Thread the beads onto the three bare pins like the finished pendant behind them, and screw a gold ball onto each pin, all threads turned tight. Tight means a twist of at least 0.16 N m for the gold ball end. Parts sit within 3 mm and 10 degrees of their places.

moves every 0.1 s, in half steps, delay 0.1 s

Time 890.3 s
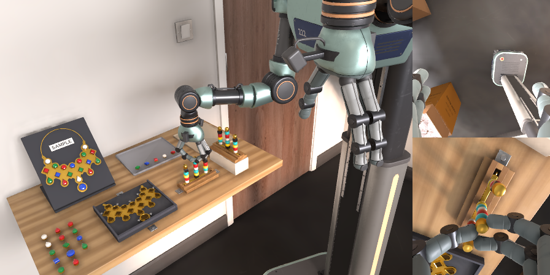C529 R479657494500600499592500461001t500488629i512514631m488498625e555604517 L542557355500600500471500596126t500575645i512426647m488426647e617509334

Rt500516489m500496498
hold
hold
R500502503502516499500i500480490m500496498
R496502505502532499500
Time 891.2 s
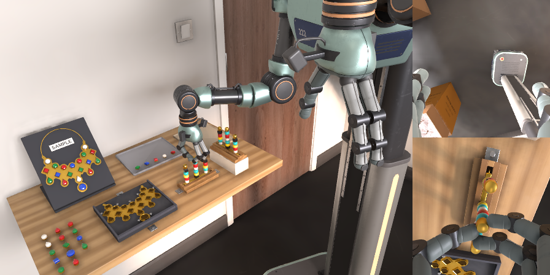C529 R478657494500600500578500437000t500489630i512514631m488498626e554603517 L542557355500600500471500596126t500575645i512426647m488426647e617509334

hold
R498500504498518501500
R498500504498532501500
R498500504501524502500
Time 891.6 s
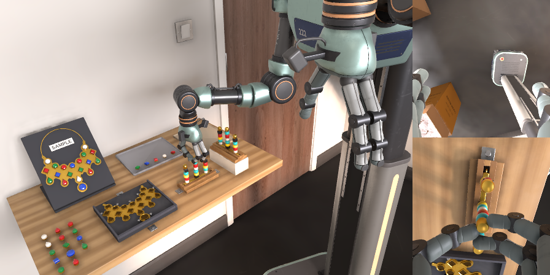C529 R478657494500600500572500430000t500489630i512514632m488498626e554603517 L542557355500600500471500596126t500575645i512426647m488426647e617509334

R500500503501510502500
hold
hold
R498500504500516500500
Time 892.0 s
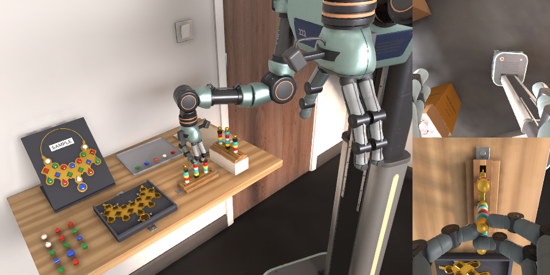C529 R478657494500600500566500425000t500489630i512514632m488498626e554603517 L542557355500600500471500596126t500575645i512426647m488426647e617509334

R499500506500530500500
R499500506500526500500
hold
hold
